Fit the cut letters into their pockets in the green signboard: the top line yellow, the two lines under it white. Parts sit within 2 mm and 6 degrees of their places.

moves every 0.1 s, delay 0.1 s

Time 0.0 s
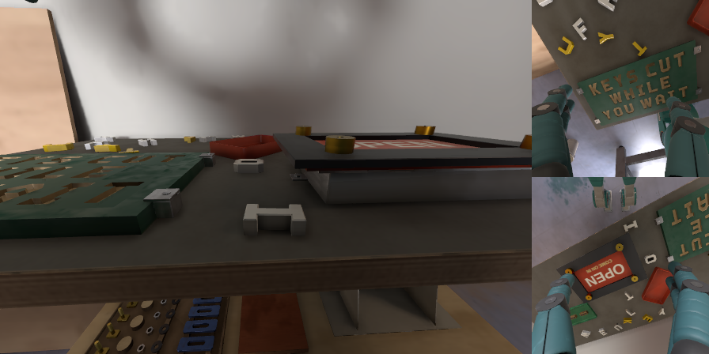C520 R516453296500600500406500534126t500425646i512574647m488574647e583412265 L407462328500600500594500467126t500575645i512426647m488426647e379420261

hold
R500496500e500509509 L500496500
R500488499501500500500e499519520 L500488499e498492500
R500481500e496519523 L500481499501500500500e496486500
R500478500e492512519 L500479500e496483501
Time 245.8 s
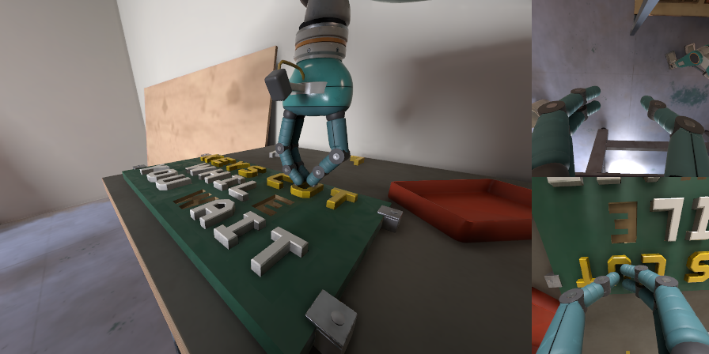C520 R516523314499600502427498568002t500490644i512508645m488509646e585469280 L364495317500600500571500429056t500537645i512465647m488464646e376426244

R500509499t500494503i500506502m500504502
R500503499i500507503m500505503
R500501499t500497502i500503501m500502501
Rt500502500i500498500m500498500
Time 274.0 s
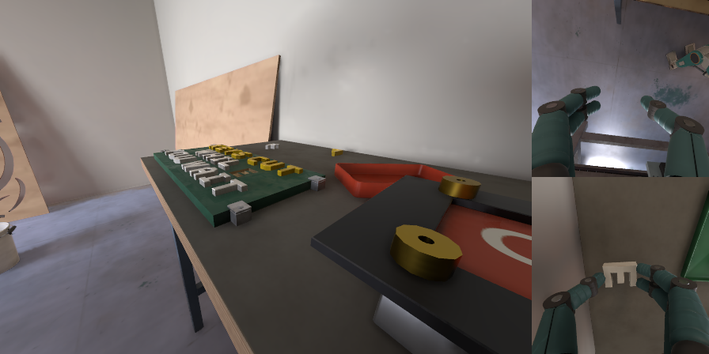C520 R654520280499600499426499433042t500470645i512529647m488529647e634458208 L363498321500600500571500429056t500537645i512465647m488464646e374429248

R443480521500532500500
R439490522500535500500
R437496522500536500500
R436499522500536500500e497506530
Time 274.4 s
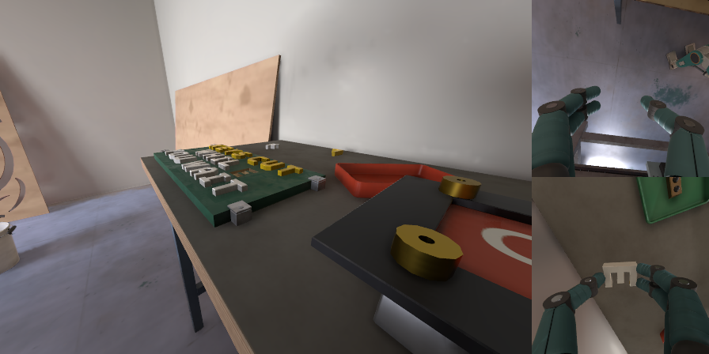C520 R631510288500600499404500471042t500470645i512529647m488529647e634458213 L363498321500600500571500429056t500537645i512465647m488464646e374429248

R436500523501536501500e496506535
R437501523501537501500e492508541
R437501523500537501500e489508544
R437500523500537501500
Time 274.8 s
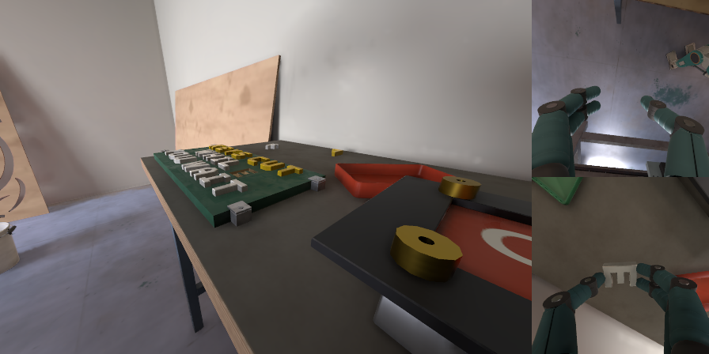C520 R603510298500600500403500523042t500470645i512529647m488529647e632461229 L363498321500600500571500429056t500537645i512465647m488464646e374429248

R436501523500536501500
R436500523500536500500
R437500523500537500500
R437500523501537501500e465499547
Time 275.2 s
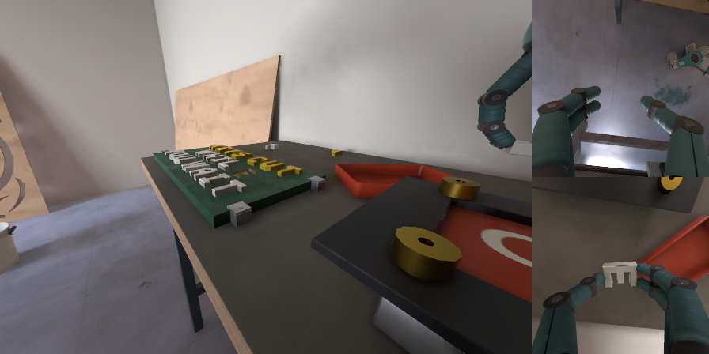C520 R579510306499600499424500565042t500470645i512529647m488529647e623464250 L363498321500600500571500429056t500537645i512465647m488464646e374429248

R437500523501536501500
R436499523500536500500
R436500523500536500500
R436500523501536501500
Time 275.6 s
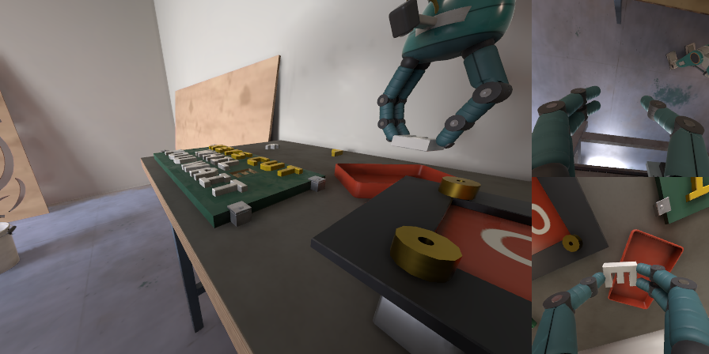C520 R548510318500600499474501597042t500470645i512529647m488529647e605464271 L363498321500600500571500429056t500537645i512465647m488464646e374429248

R436500523501536501500
R436500523500536500500e441493526
R436503522500536500500
R436507522500536500500
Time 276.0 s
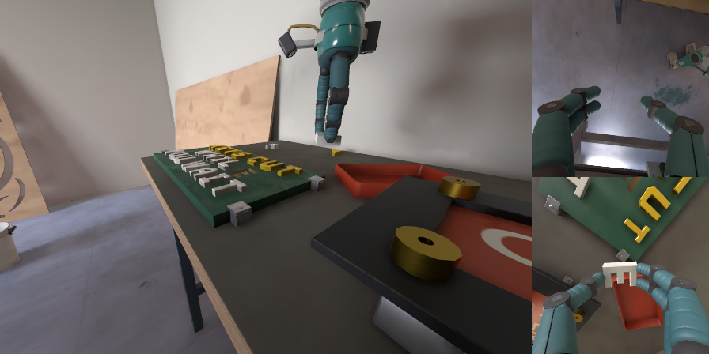C520 R523510326500600500521500598042t500470645i512529647m488529647e581463284 L363498321500600500571500429056t500537645i512465647m488464646e374429248

R440513521501534501500
R448519519501530500500
R462522514501522500500
R477520509501513501500
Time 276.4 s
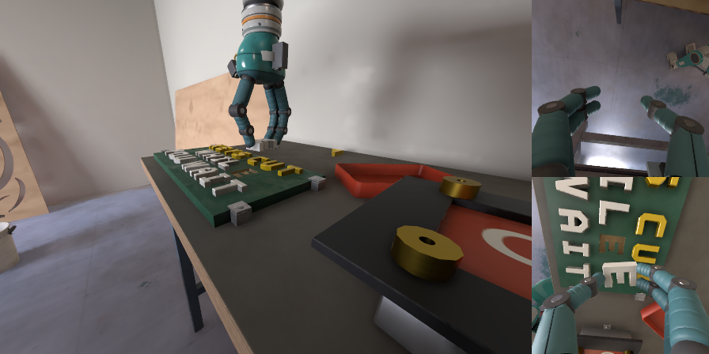C520 R497514335500600500566500575042t500470645i512529647m488529647e553464289 L363498321500600500571500429056t500537645i512465647m488464646e374429248

R491514504501506501500
R498506502
hold
R500500500
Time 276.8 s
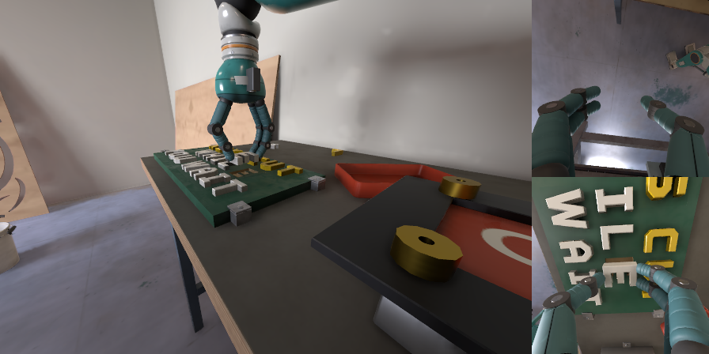C520 R488521339500600501578500562042t500470645i512529647m488529647e545467289 L363498321500600500571500429056t500537645i512465647m488464646e374429248

hold
hold
R500504499
R500507499
R500509499
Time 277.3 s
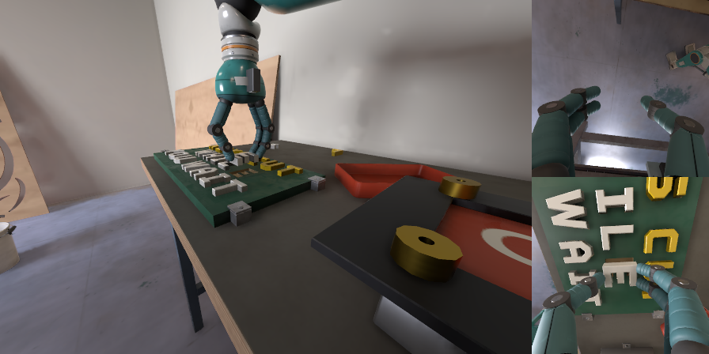C520 R488522338500600501578500562042t500470645i512529647m488529647e546467289 L363498321500600500571500429056t500537645i512465647m488464646e374429248

R499508499
R499508499
R500508500e501500500
R500507500
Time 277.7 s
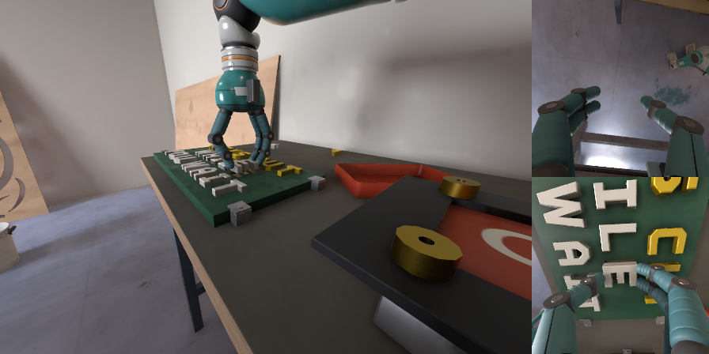C520 R488526338500600501578500563042t500470645i512529647m488529647e546470289 L363498321500600500571500429056t500537645i512465647m488464646e374429248

R500505500
R500504500
R500504500
hold
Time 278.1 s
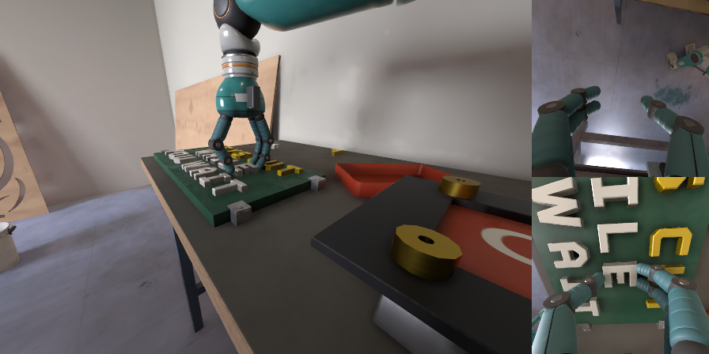C520 R488527338500600501578500563042t500470645i512529647m488529647e546469289 L363498321500600500571500429056t500537645i512465647m488464646e374429248

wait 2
R500501500t500511497i500492498m500492498
R500500500t500504499i500497499m500497499
R500499500t500499500i500501500m500501500
R500497500t500498500i500502500m500502500
R500494500t500497500i500503500m500503500
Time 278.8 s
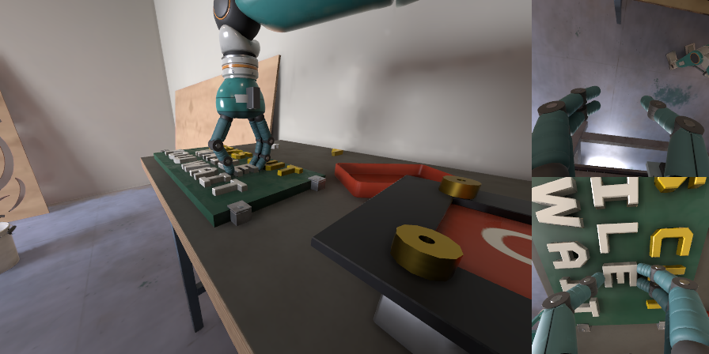C520 R488528338500600501578500563044t500469645i512530647m488530646e546470289 L363498321500600500571500429056t500537645i512465647m488464646e374429248

R500493500t500497500i500503500m500503500
R500493500
R500494500t500498500
hold
